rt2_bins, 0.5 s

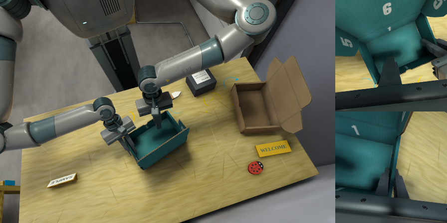R 524 -134 30, 47 2 -88, 16 -99 6, 12. L 499 19 111, 23 -9 -97, -15 -99 6, 0. Base. Camera 769 -34 836, -39 15 -91, 45 89 -5

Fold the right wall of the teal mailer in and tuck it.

0 128 127 123 128 128 128 235 158 43 118 117 140 97 255 128 128 128
